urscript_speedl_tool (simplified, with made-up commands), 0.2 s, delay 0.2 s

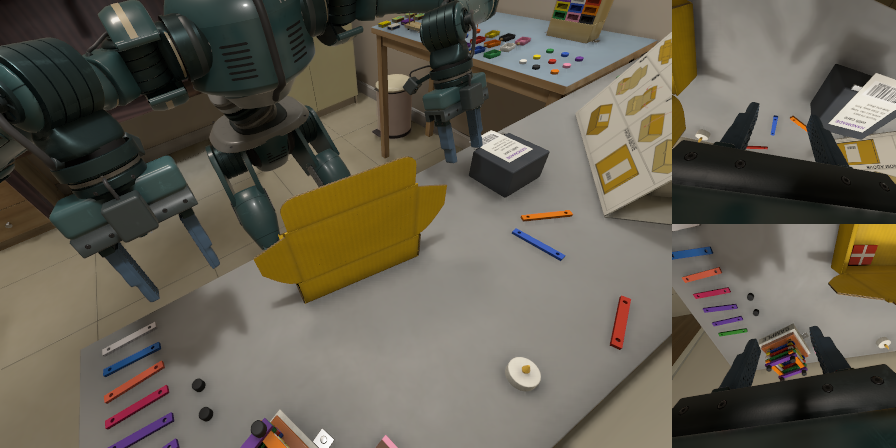R -220 278 214, 12 97 -20, 83 1 56, 62. L 194 371 524, 20 93 -30, 82 0 57, 60. Base. Camera 1198, -10 72 69, 99 14 0

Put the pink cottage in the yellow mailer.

right: speedl(in_tool([0.000, 0.000, 0.000, -0.01, -0.04, 0.00]), a=5)
right: rq_move(111)
left: speedl(in_tool([0.000, 0.000, 0.000, 0.00, 0.00, 0.00]), a=5)
left: rq_move(116)
set_base([0.099, -0.084, 0.51])
